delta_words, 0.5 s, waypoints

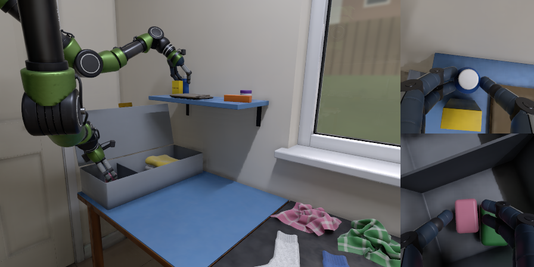R -362 394 956, 36 90 25, 54 2 -84, 40, tips 0 -29 146, 12 28 147, -12 28 146. L -77 18 1243, 35 85 40, 76 0 -65, 30, tips 0 25 145, 12 -22 147, -12 -23 146. Base. Camera 467, 0 22 98, 100 -1 0

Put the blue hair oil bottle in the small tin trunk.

R right 1 up 52 near 3 ccw 1 open 2t500498500i500502500m500502500 L close 15t500488496i500508497m500509497 B500500500
